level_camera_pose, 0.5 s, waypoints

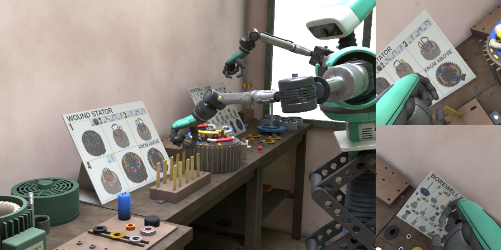R 224 185 2185, 11 99 -6, -88 12 46, 12, tips 18 28 107, 17 67 107, 7 43 74, -10 40 65, -22 39 59. L -15 374 1547, -10 99 4, 88 11 -46, 8, tips 17 -31 106, 18 -63 108, 7 -44 74, -10 -40 66, -21 -39 60. Base. Camera 1250, 0 18 98, 100 -1 0
R556546796511599494412512546012t500500500i500500500m500500500r500500500l500500500 L496593637490599504588511454008t500500500i500500500m500500500r500500500l500500500 B500500500

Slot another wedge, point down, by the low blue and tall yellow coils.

L497600637490599504587511453000t500495500i501507500
